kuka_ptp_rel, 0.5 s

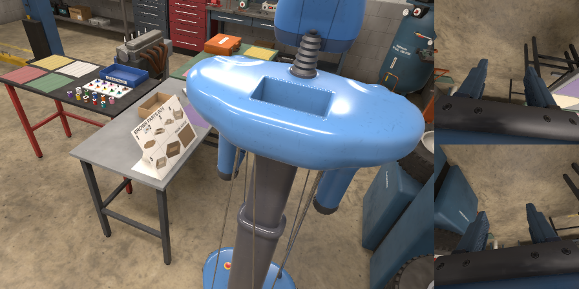R joints -3 -5 134 -1 -104 3, 450 -201 173, 42 0 -91, 0 100 0, 60. L joints -4 -5 134 -2 -104 3, 450 198 173, 43 0 -90, 0 100 0, 59. Torso joints 755. Base. Camera -808 -61 1093, 73 27 -62, 39 -92 6

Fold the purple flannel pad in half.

R: PTP_REL {A1 0.05, A2 0.04, A3 -0.08, A4 0.03, A5 0.02, A6 -0.03}
L: PTP_REL {A1 -0.04, A2 0.06, A3 -0.07, A4 -0.03, A5 0.00, A6 0.03}
SET_base({forward 17.4, left 0.8, turn_left 1.88})
